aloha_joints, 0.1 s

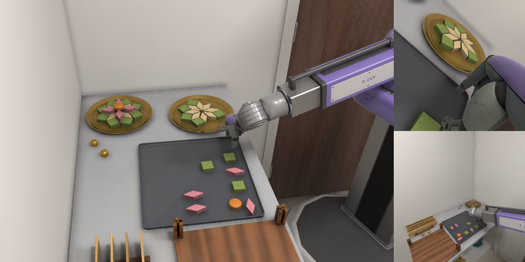R joints 9 77 78 -41 -85 104, 568 -210 882, -2 -8 -100, -28 -96 8, 24, tips 15 18 122, 15 77 123, 6 36 87, -9 32 78, -18 32 70. Torso joints 696. Camera 1209 662 1753, -40 -68 -61, -87 49 2
[0.156, 1.349, 0.078, -0.720, -1.483, 1.814, 0.26, 0.015, 0.018, 0.122, 0.015, 0.077, 0.123, 0.006, 0.036, 0.087, -0.009, 0.032, 0.078, -0.018, 0.032, 0.070, 0.696]

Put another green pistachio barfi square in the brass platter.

[0.107, 1.362, 0.094, -0.640, -1.552, 1.891, 0.25, 0.015, 0.018, 0.122, 0.015, 0.077, 0.123, 0.006, 0.036, 0.086, -0.009, 0.032, 0.078, -0.018, 0.032, 0.070, 0.696]
